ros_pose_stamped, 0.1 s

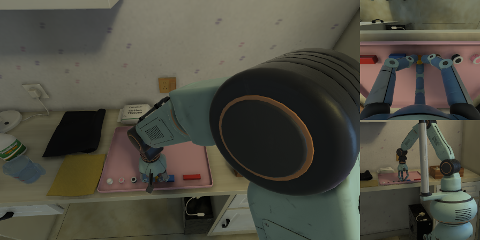R 340 282 25, -1 0 -100, 50 86 0, 10, tips 0 -14 146, 10 6 146, -11 6 146. Base. Head -3 46. Camera 57 206 617, 70 -3 -72, -5 -100 0
pose: {position: {x: 0.3397, y: 0.2817, z: 0.0245}, orientation: {x: -0.261, y: -0.965, z: 0.002, w: 0.002}}
gripper: {position: 0.0095}
thumb: {thumb_x: 0.0000, thumb_y: -0.0135, thumb_z: 0.1461}
index: {index_x: 0.0102, index_y: 0.0059, index_z: 0.1460}
middle: {middle_x: -0.0113, middle_y: 0.0065, middle_z: 0.1460}
base: {forward: 0.0000, left: 0.0000, turn_left: 0.000}
head: {pan: -0.049, tilt: 0.798}

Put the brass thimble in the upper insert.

pose: {position: {x: 0.3396, y: 0.2787, z: 0.0335}, orientation: {x: -0.257, y: -0.966, z: 0.002, w: 0.002}}
gripper: {position: 0.0000}
thumb: {thumb_x: 0.0000, thumb_y: -0.0064, thumb_z: 0.1428}
index: {index_x: 0.0026, index_y: 0.0010, index_z: 0.1420}
middle: {middle_x: -0.0043, middle_y: 0.0025, middle_z: 0.1423}
base: {forward: 0.0000, left: 0.0001, turn_left: 0.000}
